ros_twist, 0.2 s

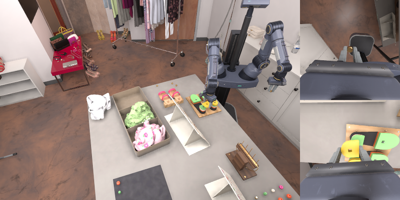R 516 -255 137, 0 0 -100, -77 -64 0, 55. L 352 247 205, 0 0 -100, -2 -100 0, 18. Base. Camera 1583 -456 1241, -68 -19 -71, -20 98 -7

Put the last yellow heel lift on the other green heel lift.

right_twist: {linear: {x: -0.066, y: -0.077, z: -0.009}, angular: {x: 0.01, y: -0.02, z: -0.58}}
right_gripper: {position: 0.046}
left_twist: {linear: {x: 0.000, y: -0.002, z: 0.001}, angular: {x: 0.00, y: 0.00, z: 0.00}}
left_gripper: {position: 0.000}
cmd_vel: {linear: {x: 0.000, y: 0.000}, angular: {z: 0.00}}
